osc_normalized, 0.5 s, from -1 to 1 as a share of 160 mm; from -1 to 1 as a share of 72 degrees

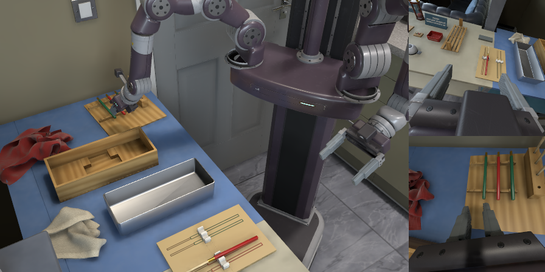R 299 -572 103, -13 -64 -75, -98 20 0, 26. L 383 230 276, 79 -40 -47, -44 -90 2, 94. Base. Camera 1156 295 971, -66 -38 -65, -50 86 0

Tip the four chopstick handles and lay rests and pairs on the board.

[-0.348, -0.734, -0.043, 0.010, 0.005, -0.148, 0.45, -0.001, -0.004, 0.001, 0.000, 0.000, 0.000, -1.00, 0.000, 0.000, 0.000]
